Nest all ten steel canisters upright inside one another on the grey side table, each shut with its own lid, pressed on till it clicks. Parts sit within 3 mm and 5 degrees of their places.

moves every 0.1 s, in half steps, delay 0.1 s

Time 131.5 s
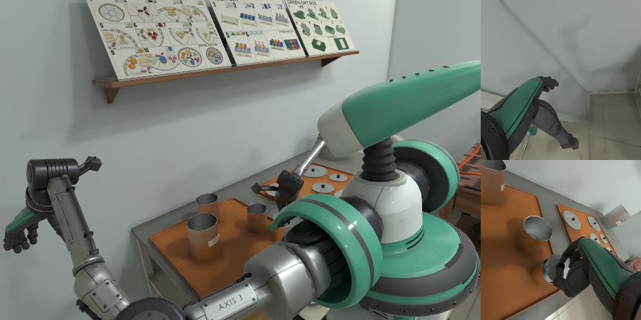C522 R531644464500600503502497600004t518533606i518559608m507545563r490542556l478542551e592570489 L395594374500600500595500469096t515521618i521386619m504385620r488385617l472388597e469585311

hold
hold
R499508501t501511494i503488493l500500501
R500516503t502516490i504483489
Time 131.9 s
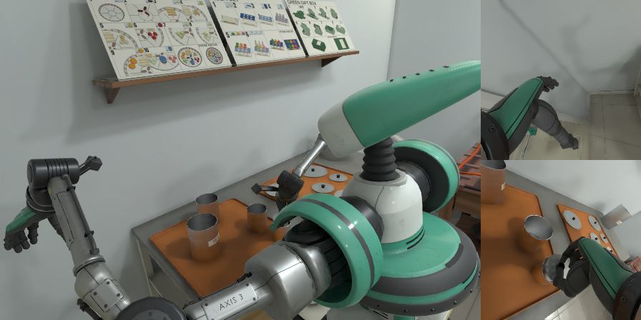C522 R531644464500600503502497600004t518533606i518559608m507545563r490542556l478542551e591570489 L396594374500600500595500469096t515521618i521386619m504385620r488385617l472388597e469585311

R501522501r500501500
R500524500t502518490i501481488
R500522500l501500499
R500518500
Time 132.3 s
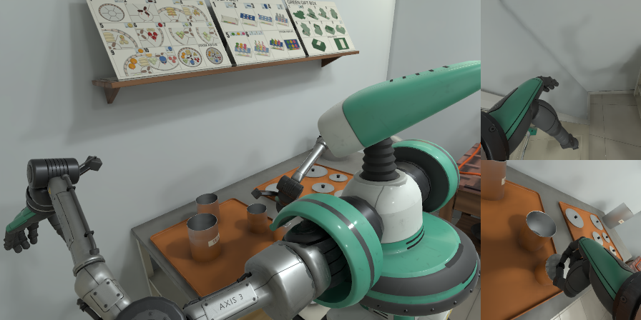C522 R531648465500600503502497600003t518533606i518559608m507545563r490543556l478542551e590572489 L396594374500600500595500469096t515521618i521386619m504385620r488385617l472388597e469585311

R500526500
R500530500
hold
R501524501
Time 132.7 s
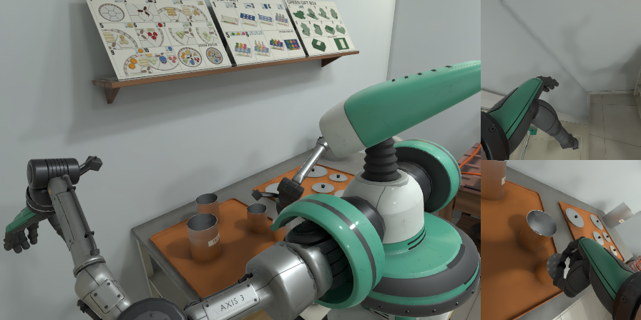C522 R531649464499600504503496600003t518534605i519560608m507545563r490543556l478542551e590573489 L396594374500600500595500469096t515521618i521386619m504385620r488385617l472388597e469585311

hold
hold
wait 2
R501506501
R501488501
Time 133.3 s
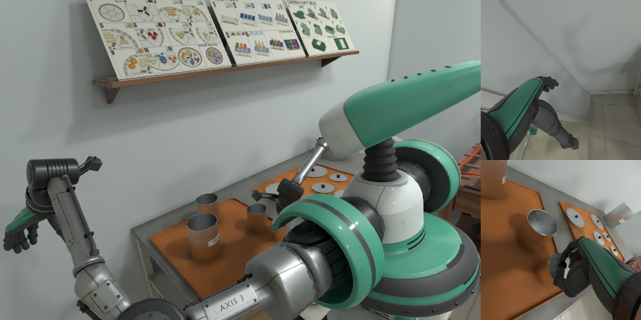C522 R530650464499600504502496600003t517534604i519560608m507545563r490543556l478542551e590573489 L396594374500600500595500469096t515521618i521386619m504385620r488385617l472388597e469585311

R500460503499498499500
R500430503500496500500
R496406504500492500500e528432488
R486396512500490500500e530422482
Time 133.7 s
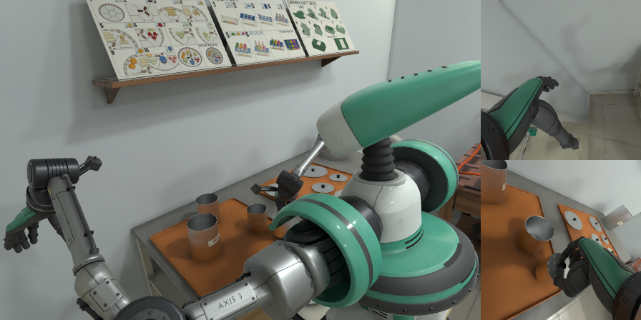C522 R530642465500600503501497600003t517534605i519559610m507545563r490543556l478542551e593569489 L395594375500600500595500469096t515521618i521386619m504385620r488385617l472388597e469585311

R467402527500490500500e523442484
R448420542500490500500
R433450558500490500500
R425478564500490500500
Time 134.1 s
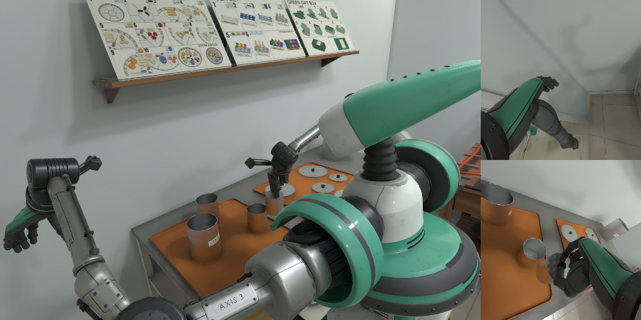C522 R524622470500600502493498600003t517534605i519559610m507545563r490543556l478542551e597557486 L396594374500600500595500469096t515521618i521386619m504385620r488385617l472388597e469585311

R438510552500492500500
R462528533501494501500
R484522515
hold
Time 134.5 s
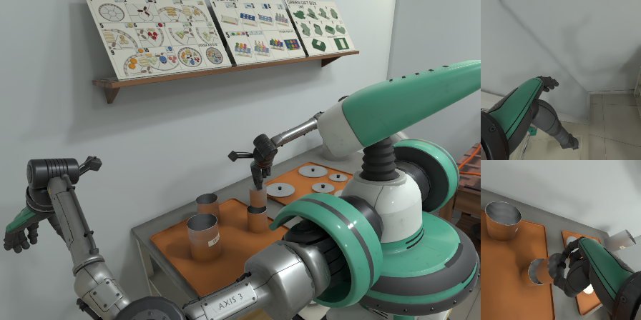C522 R511622482501600502487498599003t517534605i519559610m507545563r490543556l478542551e592559486 L395594375500600500595500469096t515521618i521386619m504385620r488385617l472388597e469585311

hold
hold
R500500500
hold
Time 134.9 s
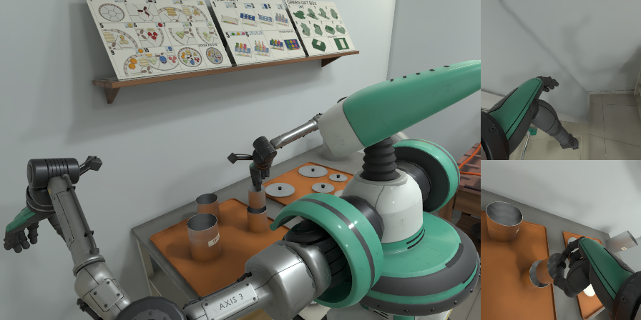C522 R510623482500600503487497599003t517534605i519559610m507545563r490543556l478542551e592560486 L396594374500600500595500469096t515521618i521386619m504385620r488385617l472388597e469585311

R499506499
R495516493
R495526493
R497532497
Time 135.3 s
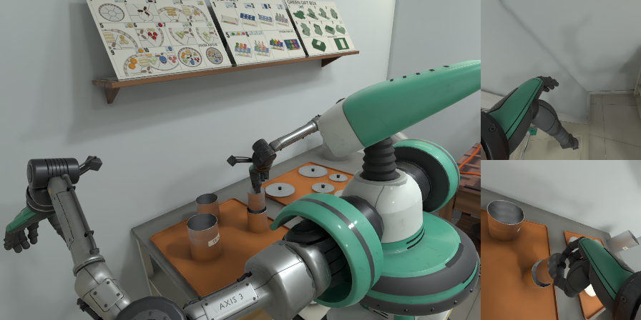C522 R509626481500600503487497599003t517534605i519559610m507545563r490543556l478542551e591561486 L396594374500600500595500469096t515521618i521386619m504385620r488385617l472388597e469585311

R500542500499500501500
R501556501
R500562503497500500500
R500560503
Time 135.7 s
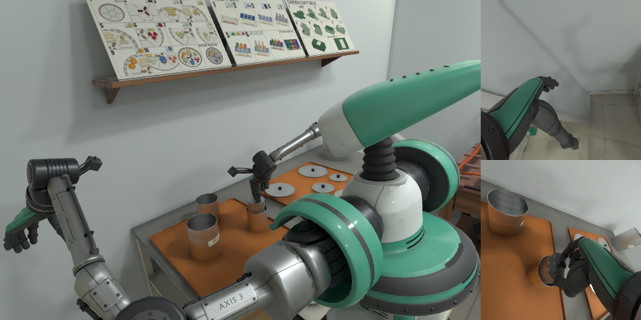C522 R509637481500600502487498599003t517534605i519559610m507545563r490543556l478542551e589565487 L396594374500600500595500469096t515521618i521386619m504385620r488385617l472388597e469585311

R500550500
R501536499
R501520499
hold
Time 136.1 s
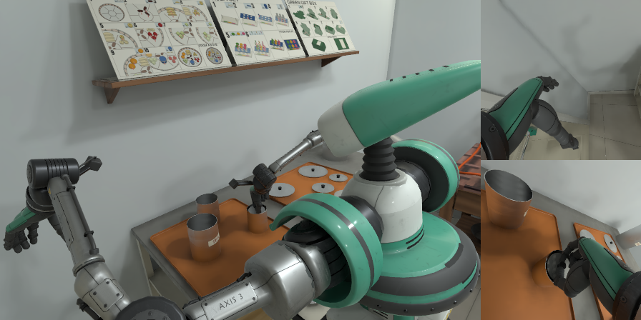C522 R509647482500600501487499599003t517534605i519559610m507545563r490543556l478542551e587570487 L395594375500600500595500469096t515521618i521386619m504385620r488385617l472388597e469585311

hold
hold
Rt502513494i502484490
Rt501505498i501494497
R500500500500500500500t500499500i499500500
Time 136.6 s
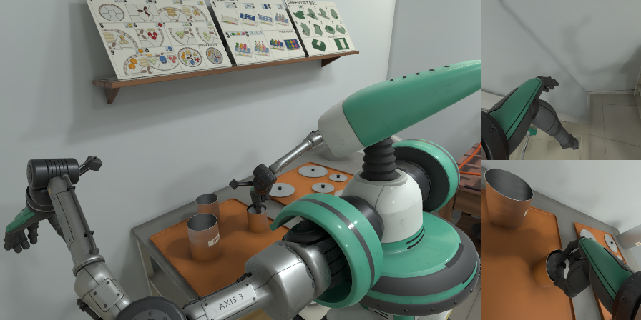C522 R509647482500600501487499599003t517534605i519559610m507545563r490543556l478542551e587570488 L396594374500600500595500469096t515521618i521386619m504385620r488385617l472388597e469585311

Rt500498500i499501500
R500498500t500498500i499502500
R501492501t500497500i500502499
R501462501t500494500i499508499m500500502r500499501l500499501
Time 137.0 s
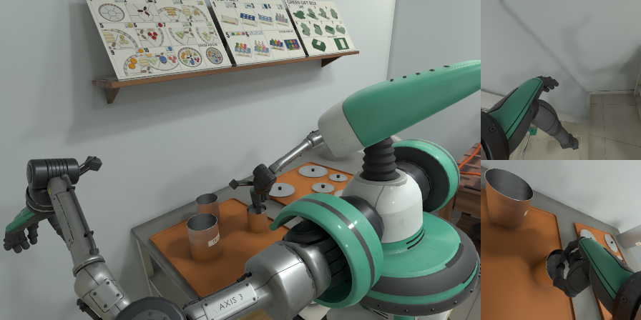C522 R509647482500600501487499599005t517532606i519561610m507545563r490543556l478542551e587570487 L396594374500600500595500469096t515521618i521386619m504385620r488385617l472388597e469585311

R500438500t500492501i499508498m500499506r500499502
R501452499t500496500i499506498m500500506r500498506l500499504
R501482499i499501499m500500506r500499504l500499503
Rt500501500m500500505r500497504l501498506
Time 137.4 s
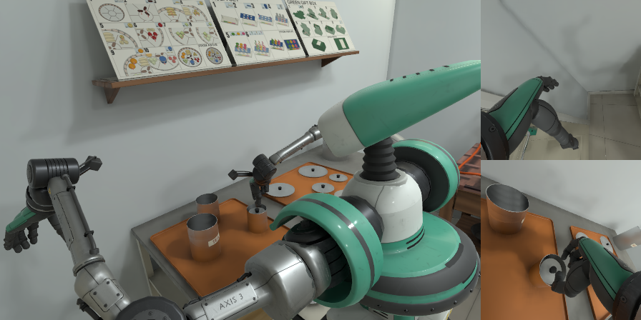C522 R509638482500600501487499599016t517525606i518569608m507544568r490541558l478541552e589567487 L396594374500600500595500469096t515521618i521386619m504385620r488385617l472388597e469585311

Rm500499505r500498503
Rt500497501i500503500r500499503l501499504
R501500493497500500500t498491501i499509499l500500502
R505500486496500499500t498488506i498514506r500501502
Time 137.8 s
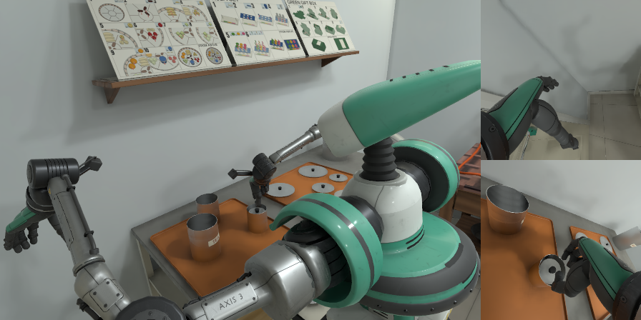C522 R509637482500600501487499599016t517525606i517569608m507543574r490539563l479539558e589566487 L395594375500600500595500469096t515521618i521386619m504385620r488385617l472388597e469585311

R505500483494500500500t498485512i498516514l500500501
R505500483494500500500t499486515i499512516
R505500483494500497500t502490512r500500501
R505500483494500497500i500503504
